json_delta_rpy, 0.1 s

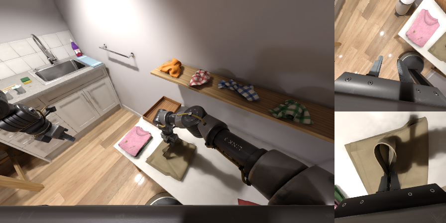R 490 -34 848, -14 -21 -97, -55 -80 25, 5. L 396 489 1113, 17 -3 -99, -17 -99 0, 41. Base. Head 0 48. Camera 129 0 1608, 67 0 -74, 0 -100 0

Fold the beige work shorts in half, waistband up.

{"right": {"position": {"x": 0.6, "y": 0.2, "z": 0.3}, "grip": 0.00}}
